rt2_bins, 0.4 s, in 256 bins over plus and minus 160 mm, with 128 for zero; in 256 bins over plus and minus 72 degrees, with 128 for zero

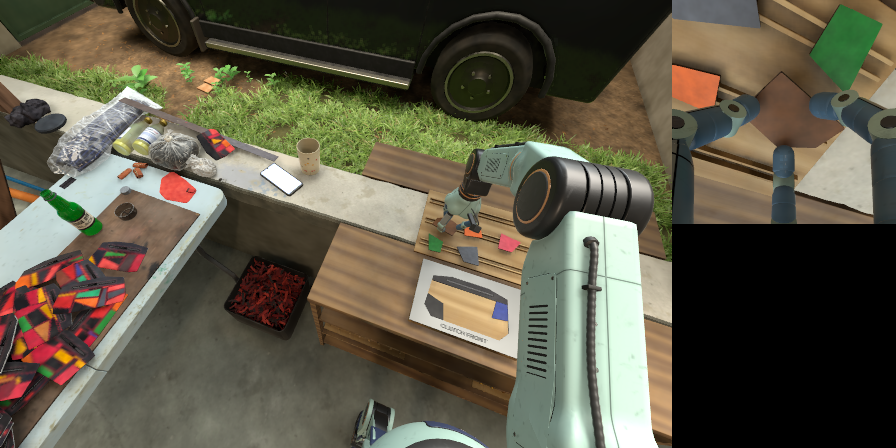R 613 120 62, 1 1 -100, 0 100 1, 43, tips 0 -29 147, 26 14 147, -26 15 147. Base. Camera 33 239 808, 49 22 -84, 42 -91 0

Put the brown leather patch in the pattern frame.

0 79 93 132 129 128 63 204 128 128 128 128 128 128 128 128 128 128 128 128
